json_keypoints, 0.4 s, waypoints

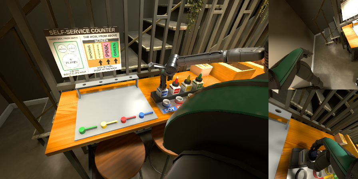R 363 -620 114, -2 -2 -100, 59 -81 0, 43, tips 15 16 124, 24 74 125, 6 74 125, -10 42 56, -22 41 51. L 325 375 537, 0 0 -100, -100 0 0, 96, tips 15 12 123, 21 -106 124, 4 -106 125, -13 -107 122, -28 -104 102. Base. Head -45 36. Camera 66 -62 523, 57 -57 -59, -71 -71 1
{"right": {"points": [365.2, -618.5, 233.6, 344.3, -595.2, 113.6, 381.6, -645.8, 113.7], "thumb": [15.4, 16.0, 124.4], "index": [24.4, 73.5, 125.3], "middle": [6.4, 74.3, 125.4], "ring": [-9.8, 42.5, 56.4], "little": [-22.0, 41.2, 50.8]}, "left": {"points": [325.0, 375.4, 657.2, 266.8, 375.6, 537.4, 382.8, 375.4, 537.1], "thumb": [15.0, 12.0, 123.1], "index": [21.1, -105.7, 124.2], "middle": [4.0, -106.2, 125.3], "ring": [-12.6, -106.9, 121.5], "little": [-28.2, -104.4, 102.2]}, "base": [0.0, 0.0, 0.000], "head": [-0.785, 0.627]}

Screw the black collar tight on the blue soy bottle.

{"right": {"points": [363.6, -618.8, 233.9, 331.8, -607.7, 114.0, 394.3, -632.5, 113.9], "thumb": [15.4, 15.0, 124.4], "index": [23.4, 78.0, 125.3], "middle": [6.4, 77.3, 125.4], "ring": [-9.7, 40.8, 63.9], "little": [-21.0, 39.2, 56.8]}, "left": {"points": [325.7, 375.2, 657.1, 267.5, 375.3, 537.2, 383.5, 375.1, 537.0]}, "base": [0.0, 0.1, 0.000]}
